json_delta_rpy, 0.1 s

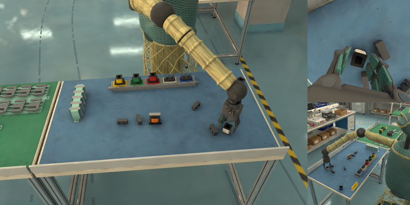R 918 104 42, 0 0 -100, -67 -74 0, 54. Base. Camera 1687 -350 1027, -71 8 -70, 15 99 -4

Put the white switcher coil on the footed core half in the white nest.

{"arm": {"position": {"x": -0.4, "y": 0.0, "z": -0.4}, "grip": 0.29}}
